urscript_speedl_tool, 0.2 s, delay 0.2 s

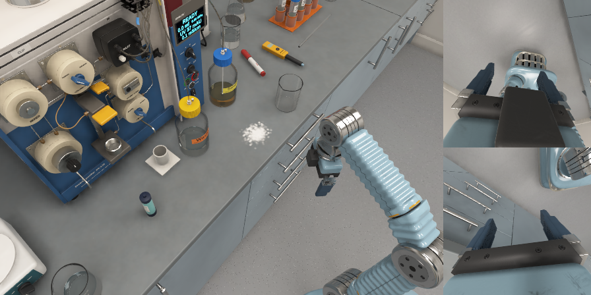R 266 797 445, 0 100 0, 7 0 -100, 94. L 42 767 -249, 0 100 0, -7 0 100, 94. Camera 1635, 0 83 56, 100 0 0

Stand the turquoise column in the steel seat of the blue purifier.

speedl(in_tool([0.000, 0.001, -0.044, 0.00, 0.00, 0.00]), a=5) # right
rq_move(0) # right
speedl(in_tool([0.000, 0.000, -0.044, 0.00, 0.00, 0.00]), a=5) # left
rq_move(0) # left
